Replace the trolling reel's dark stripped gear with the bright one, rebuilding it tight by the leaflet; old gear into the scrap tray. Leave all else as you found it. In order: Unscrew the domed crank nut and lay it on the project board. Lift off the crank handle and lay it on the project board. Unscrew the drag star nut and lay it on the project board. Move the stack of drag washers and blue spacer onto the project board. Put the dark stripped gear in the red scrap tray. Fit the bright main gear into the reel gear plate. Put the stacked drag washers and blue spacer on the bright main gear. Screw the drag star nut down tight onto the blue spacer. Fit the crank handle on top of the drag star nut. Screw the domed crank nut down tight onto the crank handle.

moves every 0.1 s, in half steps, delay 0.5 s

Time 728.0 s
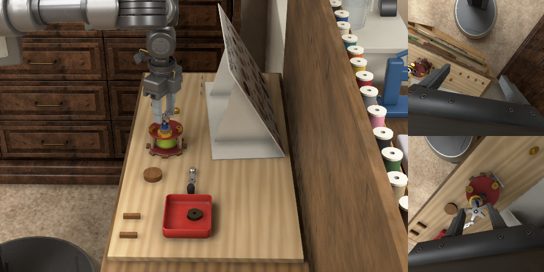C533 R470732623500600500552500586048e466633571 L415694692500600500478500597110e430609749

R500500500
hold
hold
hold
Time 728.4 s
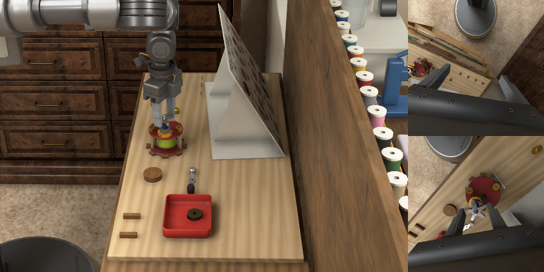C533 R471735624500600500552500586048e466634571 L415694692500600500478500597110e430609749

hold
hold
R500500500500534500500
R500500500500570500500
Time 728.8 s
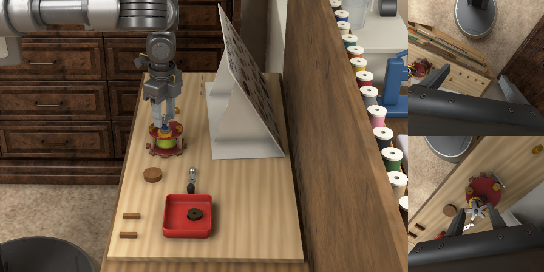C533 R471735624500600500552500586048e466634571 L415694692500600500478500597110e430609749

R500502500500598500500
R500502500500612500500
R500502500500620500500e499510494
R500502500500620500500
R500502500500620500500
R500502500500622500500
